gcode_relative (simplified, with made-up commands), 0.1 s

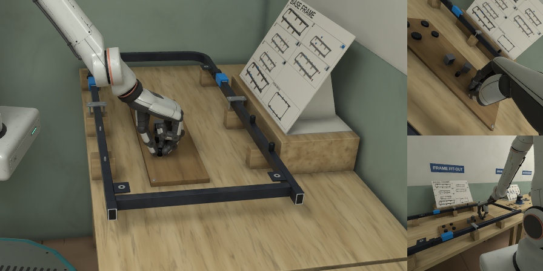R 548 19 39, 4 1 -100, 87 50 4, 4, tips 22 54 176, 34 77 178, 9 81 178, -14 57 88, -30 57 79. Base. Camera 671 -1317 764, 0 89 -45, 100 3 6

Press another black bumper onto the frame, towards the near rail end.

G91 G1 X0.0 Y0.0 Z0.0 A0.0 B0.0 C0.0 S0.0
M100 (ring) 0.0 0.5 -1.2
M100 (little) -0.2 0.7 -1.9
